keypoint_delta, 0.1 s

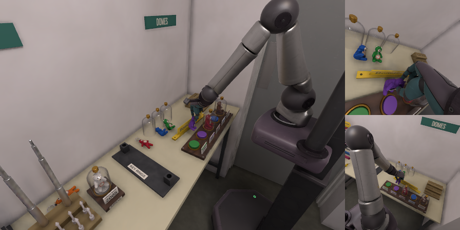R 124 521 791, 2 100 3, -29 -3 96, 9, tips 15 30 124, 16 65 125, 6 43 73, -10 40 64, -22 39 58. Base. Camera 1499, 0 54 84, 100 0 0

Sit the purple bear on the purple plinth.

R527510478497500509501499501t500501500i500499500m500500500r500500500l501500501
